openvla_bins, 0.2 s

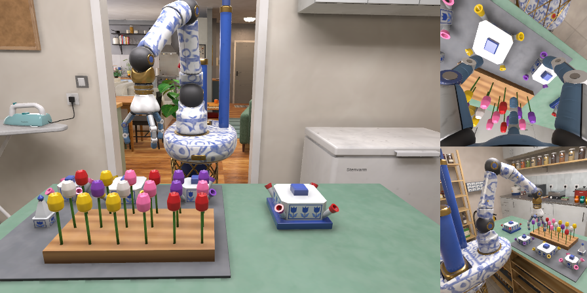R -239 -23 906, -1 96 29, 100 0 3, 110, tips 0 -65 147, 54 31 147, -54 31 147. Base. Camera 452, 1 -96 -28

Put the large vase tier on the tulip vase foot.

105 155 133 128 128 128 170 128 132 128 124 125 128 132 126 128 128 128 128
